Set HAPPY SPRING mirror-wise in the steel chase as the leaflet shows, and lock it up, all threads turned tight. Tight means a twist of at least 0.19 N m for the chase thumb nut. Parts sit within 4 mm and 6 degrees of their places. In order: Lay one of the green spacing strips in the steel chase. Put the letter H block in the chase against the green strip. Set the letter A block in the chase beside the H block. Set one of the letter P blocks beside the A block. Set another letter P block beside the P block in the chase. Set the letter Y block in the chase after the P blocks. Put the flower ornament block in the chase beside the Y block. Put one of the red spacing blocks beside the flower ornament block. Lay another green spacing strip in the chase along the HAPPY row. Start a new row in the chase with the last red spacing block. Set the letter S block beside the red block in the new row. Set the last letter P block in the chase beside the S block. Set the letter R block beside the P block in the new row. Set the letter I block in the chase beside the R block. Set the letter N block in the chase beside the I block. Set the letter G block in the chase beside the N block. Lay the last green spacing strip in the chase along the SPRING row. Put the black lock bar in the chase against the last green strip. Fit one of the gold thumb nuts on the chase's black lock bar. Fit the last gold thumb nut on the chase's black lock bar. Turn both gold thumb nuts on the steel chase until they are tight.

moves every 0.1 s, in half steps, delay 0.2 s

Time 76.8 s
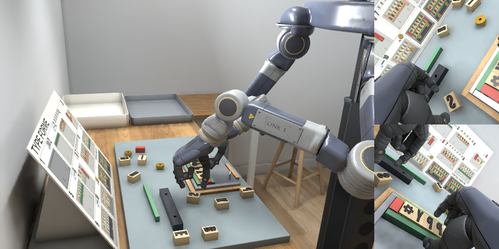C521 R515611478468594491409467476024t515519625i515574626m506543574r490540566l478539559e558596565 L507608441513599498598487482024t515480624i515426625m506456574r490460566l479461559e591573398

R501494501500500497500
hold
hold
R501496501
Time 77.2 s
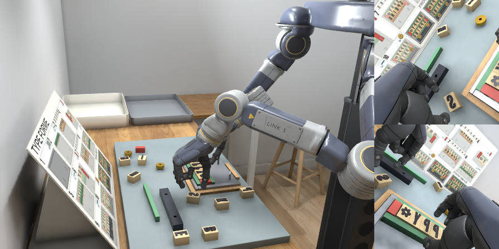C521 R515608478473596493407472475024t515519625i515574626m506543574r490540566l478539559e555595562 L507608440513599498598487482024t515480624i515426625m506456574r490460566l479461559e591573398

R501492501
R497488506
R488488511500502500500
R466492528500504497500
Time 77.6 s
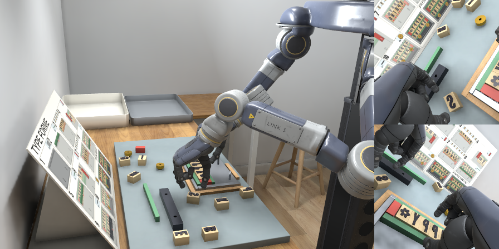C521 R515607478473596493407472475024t515519625i515574626m506543574r490540566l478539559e554594562 L507608440513599498598487482024t515480624i515426625m506456574r490460566l479461559e591573398

R444498545502506496500
R422498560500508494500e492488536
R409498569502510493500e487482539
R404498573502510493500e485480535
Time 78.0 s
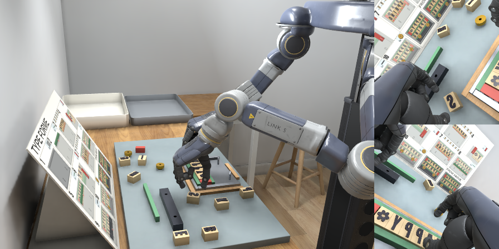C521 R506606485475597494406475478024t515519625i515574626m506543574r490540566l478539559e554594566 L507608440513599498598487482024t515480624i515426625m506456574r490460566l479461559e591573398

R404500573502510493500e484478530
R403498574502512493500e480476529
R406498574500512494500e476474524
R413502568500510494500e478474520
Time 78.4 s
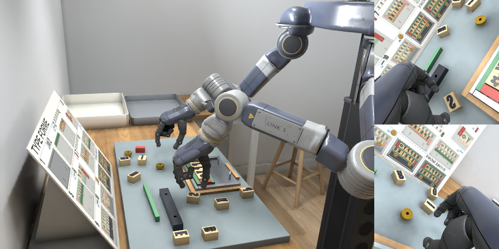C521 R484606501481598497403481486024t515519625i515574626m506543574r490540566l478539559e551589573 L507608441513599498598487482024t515480624i515426625m506456574r490460566l479461559e591573398

R422508560500508494500
R444510542500506497500
R467508527499504499500
R488504514500502500500
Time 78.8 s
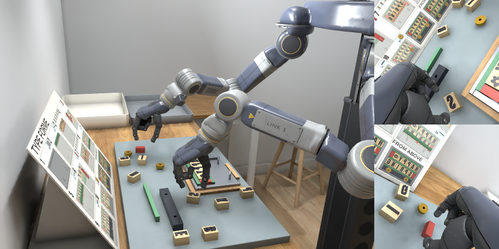C521 R466608515486599499401486492024t515519625i515574626m506543574r490540566l478539559e546584578 L506608441513599498598487482024t515480624i515426625m506456574r490460566l479461559e591573398

R498500504
hold
hold
hold
hold
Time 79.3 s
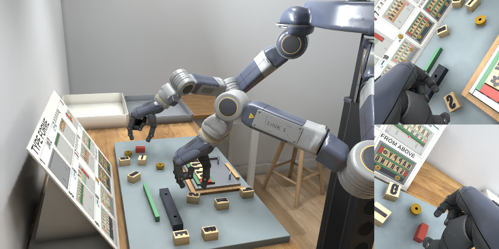C521 R463609517486599499401486494024t515519625i515574626m506543574r490540566l478539559e545583578 L507608441513599498598487482024t515480624i515426625m506456574r490460566l479461559e591573398

R504498499
hold
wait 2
R501510499
R501520499
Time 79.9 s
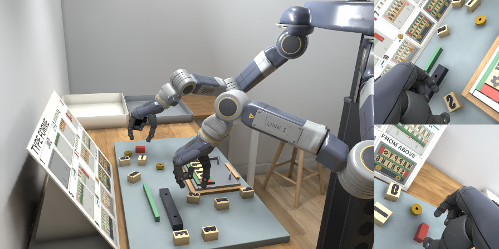C521 R463609517486599499401486494024t515519625i515574626m506543574r490540566l478539559e545583578 L507608441513599498598487482024t515480624i515426625m506456574r490460566l479461559e591573398

R503528500
R501528501
R501522501
R503516500
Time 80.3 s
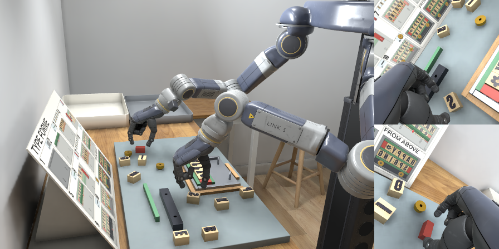C521 R463614517486599499401486493024t515519625i515574626m506543574r490540566l478539559e547585577 L507608441513599498598487482024t515480624i515426625m506456574r490460566l479461559e591573398

R501510501
hold
R501500501
hold
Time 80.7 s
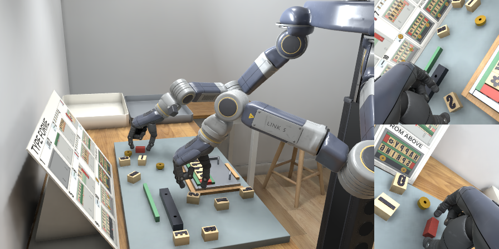C521 R463617517486599499401486494024t515519625i515574626m506543574r490540566l478539559e548586577 L507608441513599498598487482024t515480624i515426625m506456574r490460566l479461559e591573398

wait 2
Rt500505500i500493500
hold
Rt500505500i500493500
Rt500505500i500493500
Rt500503499i500494498
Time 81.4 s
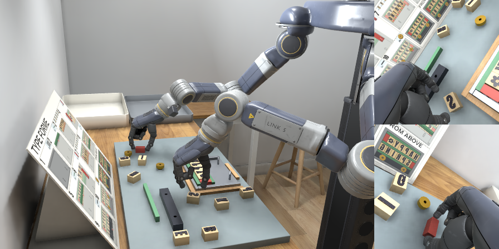C521 R463617517486599499401486494019t515523625i515569626m506543574r490540566l478539559e548586577 L507608441513599498598487482024t515480624i515426625m506456574r490460566l479461559e591573398

Rt500508498i501490497m500500498r500501498l500500499
Rt501513497i502486496m500500497r500500497l501500497
Rt501515497i502488497m500500497
R503494500i502488497m500500497r500500497
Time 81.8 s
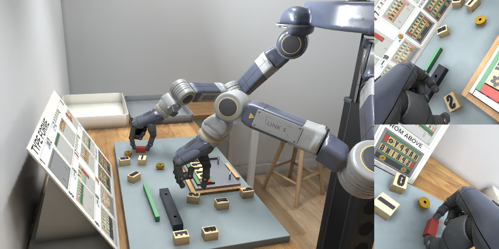C521 R463617517486599499401486494017t515523625i515567626m506543574r490540566l478539559e548586577 L507608441513599498598487482024t515480624i515426625m506456574r490460566l479461559e591573398

R503486500m500500497r500500497l501501498
R504472499m500500497l501501498e487488504
R509458498m500500497r500500497l500500498e484484506
R524456494500498503500m500500497l500500498e494492505
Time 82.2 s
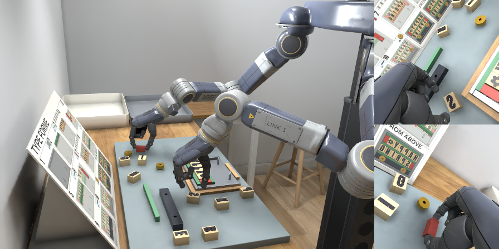C521 R463616517486599499401486494016t515524625i515566625m507544570r490540562l479539556e548586577 L507608441513599498598487482024t515480624i515426625m506456574r490460566l479461559e591573398

R548464484500496506500
R574480474498494507500m500500497r500501498l500501498
R595492468498490510500
R607498466499490511500e559540500
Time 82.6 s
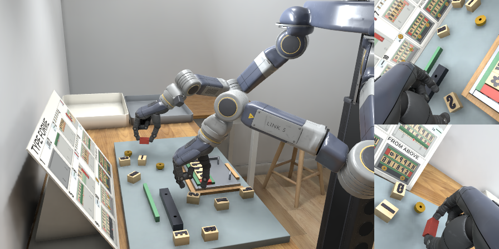C521 R468608515484599499402484492016t515524625i515566626m507544566r491540559l479540553e548585578 L506608441513599498598487482024t515480624i515426625m506456574r490460566l479461559e591573398

R611500462499490511500m500501498r499501499l500501499e562538498
R612502460499488511500e568538492
R614502462499488511500e574536490
R608504464498488510500r500501499e570528494
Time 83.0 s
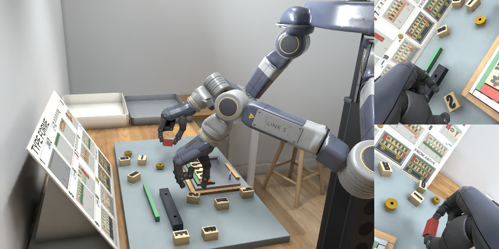C521 R490606507476597496404475485016t515524625i515566626m507544564r490541557l479541552e561594578 L507608441513599498598487482024t515480624i515426625m506456574r490460566l479461559e591573398

R597504467498490510500e549514504
R576506474498492507500
R550508484498494504500
R526508493
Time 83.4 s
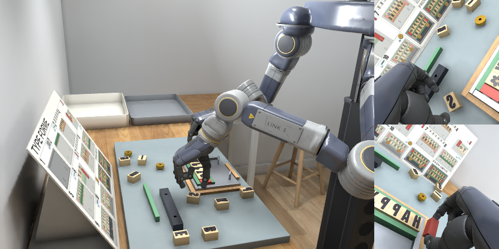C521 R513607499468594492408467478017t515524625i515566626m507545563r490542556l478542551e576600578 L507608441513599498598487482024t515480624i515426625m506456574r490460566l479461559e591573398

R511504498
hold
hold
hold
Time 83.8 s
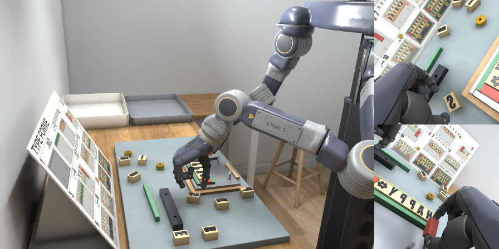C521 R519608497466594490410465476017t515524625i515566626m507545563r490542556l478542551e576599580 L506608441513599498598487482024t515480624i515426625m506456574r490460566l479461559e591573398

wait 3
R500500503501500501500
hold
Rt502515497r500501499
hold
L503500500
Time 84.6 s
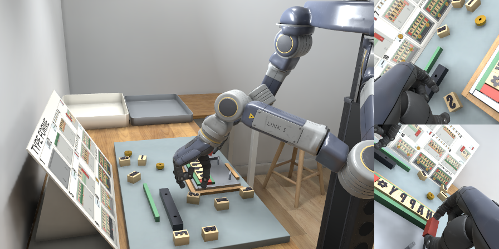C521 R519608497466594491410465476017t515524625i515566626m507545563r490542556l478542551e576599580 L507608441513599498598487482024t515480624i515426625m506456574r490460566l479461559e591573398

R501506501 L503510500
R500512503 L503520500499500499500
R500518503 L503526500
R500520503499500499500 L501528501
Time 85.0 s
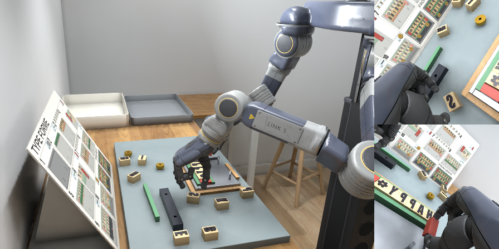C521 R519608497466594491410465476016t516524625i515566626m507545563r490543556l478542551e576599580 L507608440513599498598487482024t515480624i515426625m506456574r490460566l479461559e591574399

R498518504 L500524500
R498516504 L501516501
R500512503 L501508501
R500508503 L501504501
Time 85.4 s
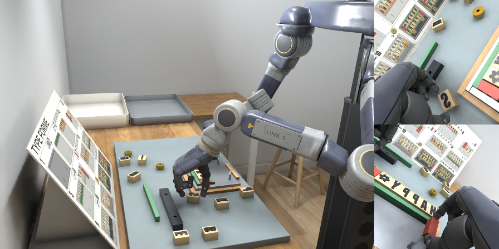C521 R519612497466594491409465476016t516524625i515566626m507545563r490543556l478542551e575598583 L507614440514599497597486482024t515480624i515426625m506456574r490460566l479461559e592576400

hold
hold
R501500501
hold
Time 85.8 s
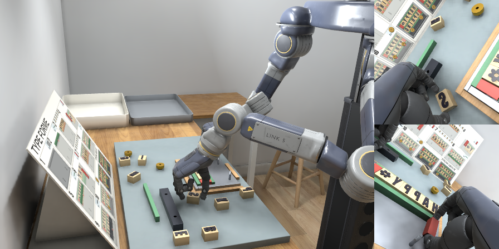C521 R518615498466594491409465476016t516524625i515566626m507545563r490543556l478542551e575597584 L507616440514599497597486482024t515480624i515426625m506456574r490460566l479461559e593577400

hold
Rt500507499i500493499 Lt500495500i500504500
R501498501t500499500i500499500
R501496501t500498500i500501500 Lt500495500i500504500
R501492501t500497500i501502500 Lt500496500i500504500
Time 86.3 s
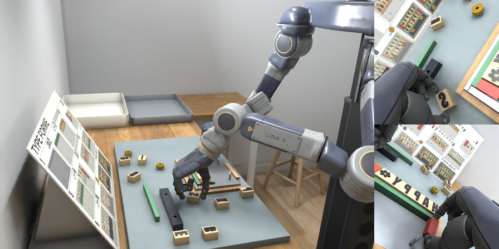C521 R518615498467594491409465476016t516524625i515567626m507545563r490543556l478542551e575597584 L507616440514599497597486482023t515479624i515426625m506456574r490460566l479461559e593577400

R503488500t500497500i500504500 Lt500496500i500504500
R503482500t500496500i500506500m500499503r500499502l500499501 Lt500499500i500501500
R501476501t500498500m500499507r500496503l501497503 Lt501494499i501506499m500500499r500500499l500500499
R501472501m500499509r500498506l500498505 L503498500t501489497i501511497m500500497r500500497l500500497
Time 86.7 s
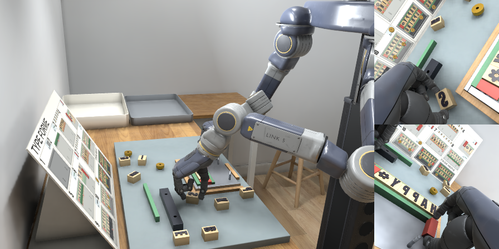C521 R518614498467594491409465476020t516521625i515569626m507545563r490543556l478542551e575597583 L507616440514599497597486482017t515475625i515430625m506456574r490460566l479461559e593577400

R503476500r500499504 L503490500t501487497i501513497
R501482501m500500505r500500503l500500502 L501478501t501487497i501513497m500500497r500500497
R494486503500498500500r500500502l501500502 L503462506500506500500m500500497r500500497l501499498
R483488505501492499500i500500499r500500502 L504452510500512500500m500500497l501499498e484472488
